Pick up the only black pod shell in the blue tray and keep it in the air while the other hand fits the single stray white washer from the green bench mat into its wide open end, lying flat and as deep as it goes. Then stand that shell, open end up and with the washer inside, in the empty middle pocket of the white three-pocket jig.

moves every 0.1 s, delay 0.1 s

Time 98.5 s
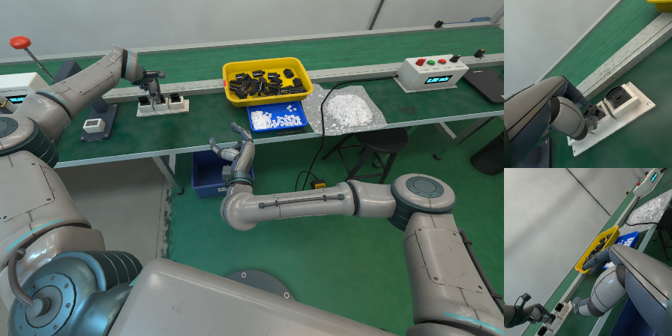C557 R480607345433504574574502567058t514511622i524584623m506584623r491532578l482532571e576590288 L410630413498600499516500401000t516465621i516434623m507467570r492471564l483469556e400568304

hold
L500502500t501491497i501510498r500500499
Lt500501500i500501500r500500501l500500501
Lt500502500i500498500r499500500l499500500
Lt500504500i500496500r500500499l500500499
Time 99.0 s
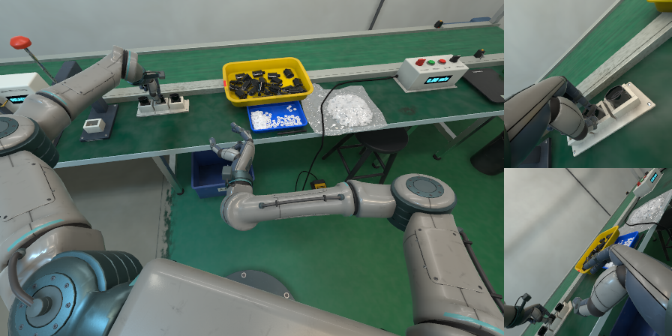C557 R480607345433504574574502567058t514511622i524584623m506584623r491532578l482532571e576590288 L410630413498600499516500401001t516466621i516433623m507467570r492471565l483469557e400569304

Lt500511500i500493500m500500503r500500503l500500502
Lt499511500i499492500m500498506l500500508
Li499497500m500498508r499498509l500500506
Li499501500m500500509r499498507l500499509
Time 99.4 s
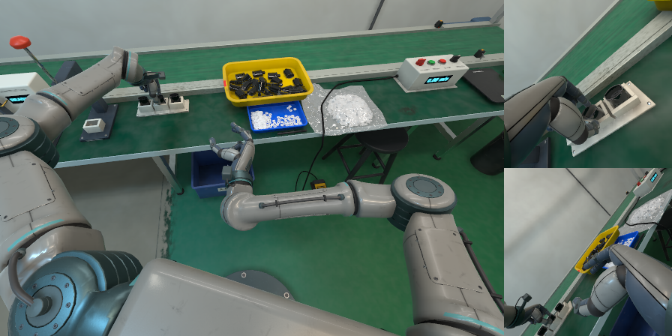C557 R480607345433504574574502567058t514511622i524584623m506584623r491532578l482532571e576590288 L410630412498600499516500401015t515476621i516425623m507467574r492471568l482469561e400569303

Lm500500507r500499505l500499505
Lt500500501i500501500m500498507r500499504l500498504
Lr500499503l500499502
Lr499499503l500499502
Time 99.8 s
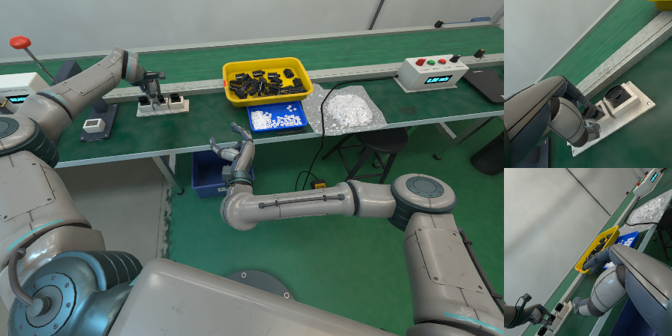C557 R480607345433504574574502567058t514511622i524584623m506584623r491532578l482532571e576590288 L410630412498600499516500401017t515478622i515427623m507465584r492470575l482468567e400569304

L500499500m499499502l500500504
L500498500r500500501l500500503
L500495500
L500490500
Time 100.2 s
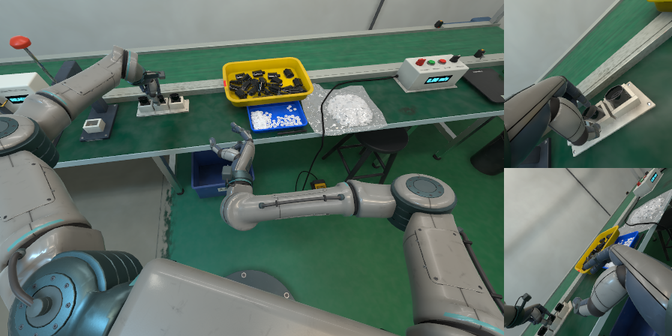C557 R480607345433504574574502567058t514511622i524584623m506584623r491532578l482532571e576590288 L410630413498600499516500401018t515478622i515427623m506464586r491469578l482468570e400568303

L500485497500499500500
L501479492500497500500
L502474485500494500500
L504470478500490500500
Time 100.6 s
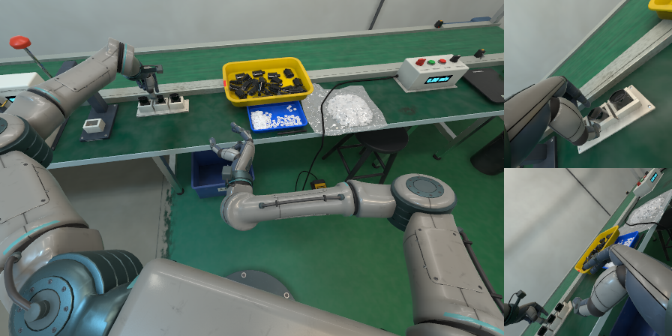C557 R480607345433504574574502567058t514511622i524584623m506584623r491532578l482532571e576590288 L410622410498600499519500402018t515478622i515427623m506464586r491469578l482468570e397565300

L504470473500488500500
L505471471499488500500
L504476476499490500500
L503483483499492500500
